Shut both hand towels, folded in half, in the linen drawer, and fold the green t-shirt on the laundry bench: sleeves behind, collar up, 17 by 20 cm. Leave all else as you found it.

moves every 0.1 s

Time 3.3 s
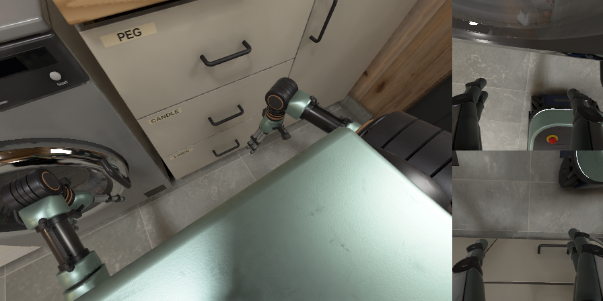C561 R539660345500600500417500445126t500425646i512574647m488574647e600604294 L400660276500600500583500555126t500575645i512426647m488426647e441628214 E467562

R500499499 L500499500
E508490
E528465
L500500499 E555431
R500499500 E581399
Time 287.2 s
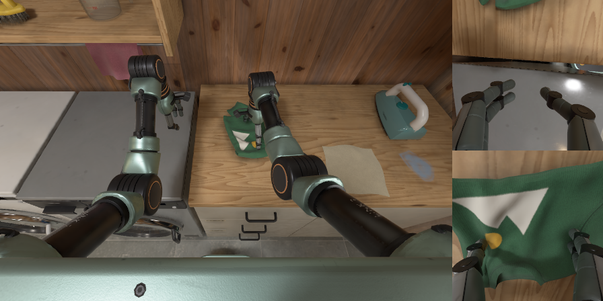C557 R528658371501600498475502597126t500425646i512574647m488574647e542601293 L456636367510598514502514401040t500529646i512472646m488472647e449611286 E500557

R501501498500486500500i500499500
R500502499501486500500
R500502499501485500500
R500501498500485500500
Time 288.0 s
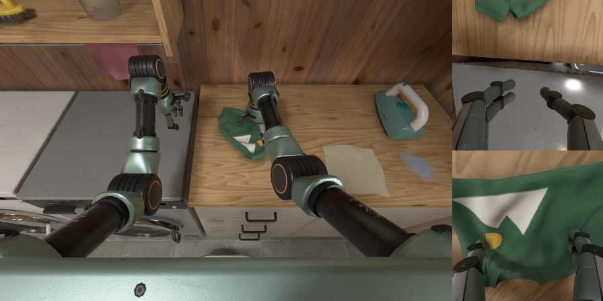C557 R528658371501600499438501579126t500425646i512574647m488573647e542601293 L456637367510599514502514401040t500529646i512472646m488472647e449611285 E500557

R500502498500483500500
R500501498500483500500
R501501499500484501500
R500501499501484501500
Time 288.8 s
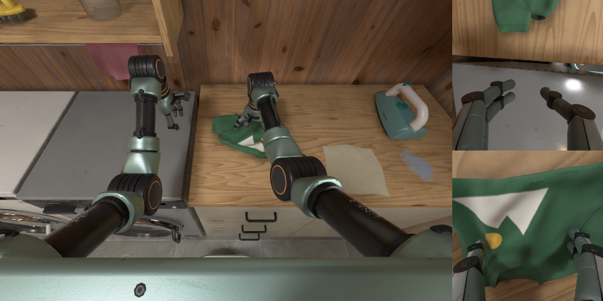C557 R528658371502600499411502545126t500425646i512574647m488573646e541601292 L456636367510598514502514401040t500529646i512472646m488472647e449611286 E500557

R500501499500485500500
R500501499500485500500i500501500
R500501498501486501500t500501500
R500501498501487501500
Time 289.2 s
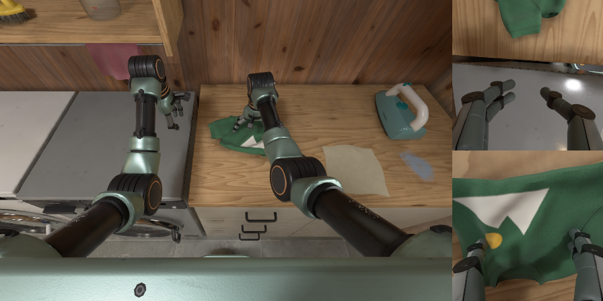C557 R528658371502600500404502529126t500425646i512575646m488575646e541602292 L456637367510598514502514401040t500529646i512472646m488472647e449611285 E500557

R500502498500488501500i500499501m500499501
R500501499500488500500
R501501499500488500500t500502501
R500501498500489501500i500498500
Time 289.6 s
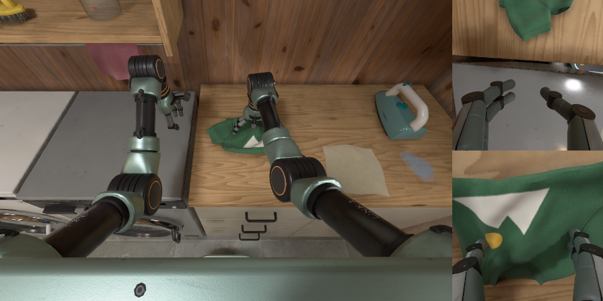C557 R528658371502600500401502511126t500425645i512575647m488575647e541602292 L456637367510598514502514401040t500529646i512472646m488472647e449611285 E500557

R500501498500490501500
R500502498500492500500
hold
hold
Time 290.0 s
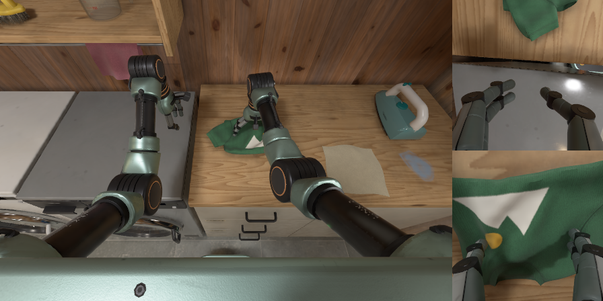C557 R528658371502600501400502503126t500425645i512574646m488574647e541602292 L456636367510598514502514401040t500529646i512472646m488472647e449611286 E500557

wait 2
R500501498500499501500m500499500
R500501498500496501500
R500502498500493501500
R500502498500490500500
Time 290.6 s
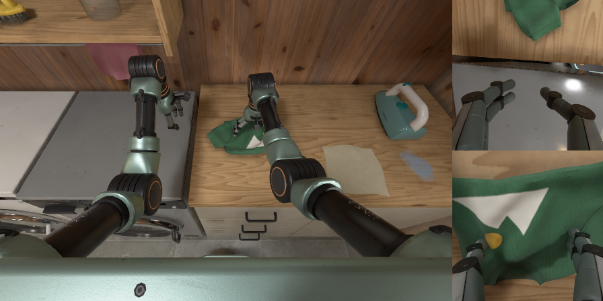C557 R528658371502600501400502497126t500425645i512574646m488573647e541602292 L456636367510598514502514401040t500529646i512472646m488472647e449611286 E500557

R500501498500489500500
R500501498500489501500
R500502498499488501500
R500502498499487500500
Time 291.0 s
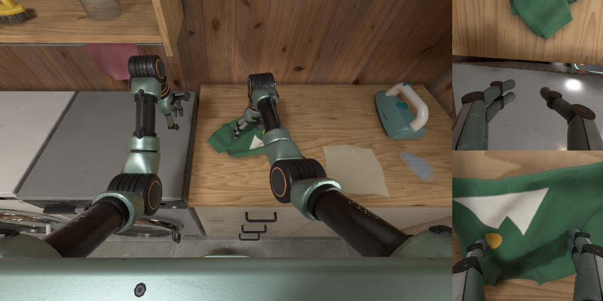C557 R528658371502600501401502484126t500425645i512574646m488574647e541602292 L456636367510598514502514401040t500529646i512472646m488472647e449611286 E500557

R500501499500487500500m500501500
R500501498500486501500
R500502498500485501500
R500502498500485501500t500503501i500500501
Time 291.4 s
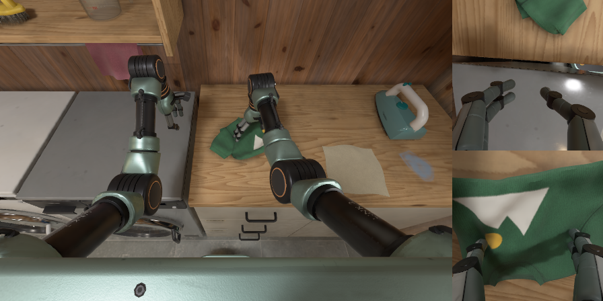C557 R528658371502600501407502463126t500425645i512574646m488575647e541603291 L456636367510598514502514401040t500529646i512472646m488472647e449611286 E500557

R500501498500485500500m500499500
R500501498500485500500i500499501
R499501498500484501500t500502501
R499502498500484501500
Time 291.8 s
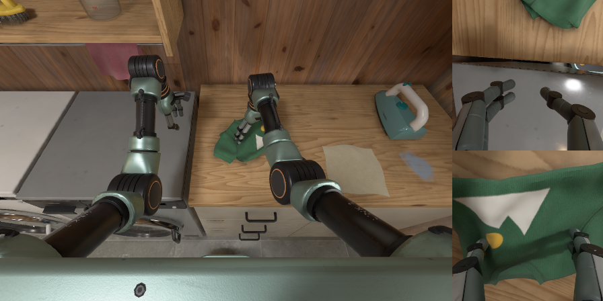C557 R528658371501600502417502444126t500426646i512574647m488574646e541603291 L456637367510598514502514401040t500529646i512472646m488472647e449611286 E500557

R500502498499484500500
R500501498499484500500
R500501498500483501500t500501501i500498500
R500501498500483501500
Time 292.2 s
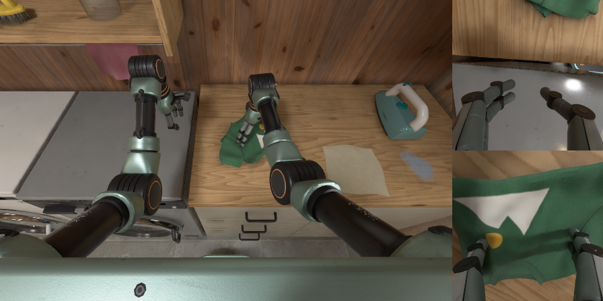C557 R528658371501600502431502427126t500425646i512574647m488574646e541603291 L456637367510598514502514401040t500529646i512472646m488472647e449611286 E500557

R500502498500483500500
R500502498499484500500
R500501498499484501500t500502500
R500501498500485501500
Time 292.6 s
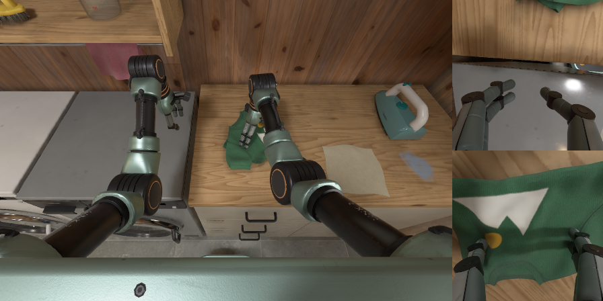C557 R528658371500600502449502414126t500425646i512573647m488574646e541603291 L456636367510598514502514401040t500529646i512472646m488472647e449611286 E500557

R500502498500485500500i500500501
R499501498500485500500i500500501
R499501498499485500500i500499500
R500502498499485501500i500499500
